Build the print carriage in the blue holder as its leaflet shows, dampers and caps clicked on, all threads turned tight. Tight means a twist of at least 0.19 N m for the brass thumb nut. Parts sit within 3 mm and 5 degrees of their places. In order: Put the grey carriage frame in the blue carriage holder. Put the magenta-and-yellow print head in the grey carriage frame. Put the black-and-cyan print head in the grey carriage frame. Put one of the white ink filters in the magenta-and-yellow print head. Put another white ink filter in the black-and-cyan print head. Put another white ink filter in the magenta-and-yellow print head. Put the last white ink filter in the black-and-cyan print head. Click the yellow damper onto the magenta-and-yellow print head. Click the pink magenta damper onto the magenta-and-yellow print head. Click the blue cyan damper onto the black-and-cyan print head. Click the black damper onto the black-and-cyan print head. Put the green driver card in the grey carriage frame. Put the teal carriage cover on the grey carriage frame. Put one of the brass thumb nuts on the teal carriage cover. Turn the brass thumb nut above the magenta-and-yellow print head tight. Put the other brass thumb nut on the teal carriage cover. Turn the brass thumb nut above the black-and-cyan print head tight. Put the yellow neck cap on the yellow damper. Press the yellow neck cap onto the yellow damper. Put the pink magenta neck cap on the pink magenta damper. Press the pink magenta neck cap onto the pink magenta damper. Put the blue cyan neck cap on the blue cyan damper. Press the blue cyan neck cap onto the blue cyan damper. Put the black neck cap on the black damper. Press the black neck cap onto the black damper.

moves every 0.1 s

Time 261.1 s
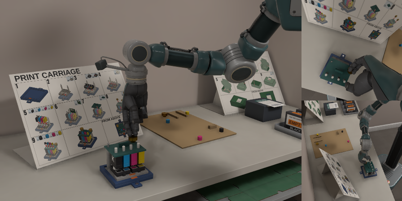C515 R489578462512580441483560578031t515524624i524570625m507570625r490540566l479539560e568532490

R500505497499558499500
R500505497499558499500
R500505497499558499500m500506502
R499506497499558499500e505518466
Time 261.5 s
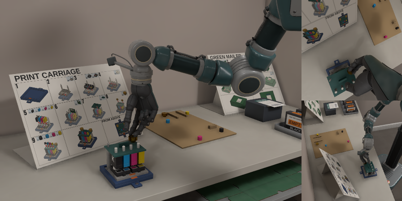C515 R486577463465580451546560565031t515524624i524571625m507570626r490540566l479539560e572540479

R500506497500558499500e502516464
R500506498500555499500e500513463
R501506498499536500500i501505501m499505502
R501506498i500505501
